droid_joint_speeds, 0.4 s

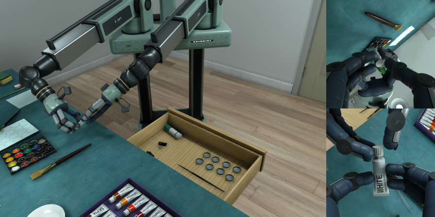R joints 34 80 205 49 -85 -41, 655 -362 179, 40 64 -66, 91 -16 39, 16, tips 0 -18 129, 12 14 131, -12 16 130. L joints -32 78 177 53 -34 162, 644 -329 213, 40 -77 -49, 80 3 60, 11, tips 0 15 145, 12 -13 146, -12 -14 146. Torso joints 589. Camera 1404 -72 734, -83 1 -55, 5 100 -5

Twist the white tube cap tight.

[0.00, 0.00, 0.000, 0.00, 0.00, 0.00, 0.99, 0.000, 0.000, 0.000, 0.000, 0.000, 0.000, 0.000, 0.000, 0.000, 0.06, 0.11, 0.069, -0.22, -0.51, 0.18, 0.91, 0.000, 0.000, 0.000, 0.000, 0.000, 0.000, 0.000, 0.000, 0.000, 0.000]
